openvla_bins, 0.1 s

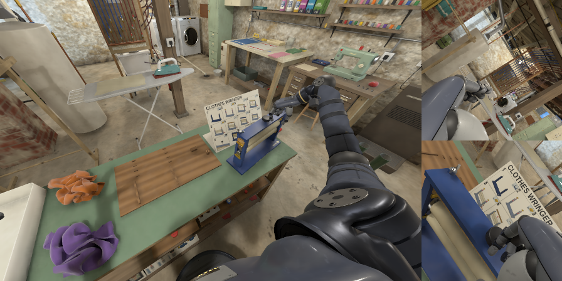R 327 -100 699, 0 69 72, -89 -33 31, 25, tips 15 15 124, 15 66 124, 6 43 74, -10 40 66, -21 40 59. L -465 132 279, 36 -78 51, 93 28 -23, 96, tips 15 12 123, 21 -106 124, 4 -106 125, -13 -107 122, -28 -104 102. Base. Head -26 46. Camera 712, -1 -69 -72

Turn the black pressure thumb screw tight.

122 120 136 128 121 120 71 128 128 128 128 128 128 128 128 128 128 128 128 128 128 128 122 133 126 129 129 127 255 128 128 128 128 128 128 128 128 128 128 128 128 128 128 128 128 128 128 128 128
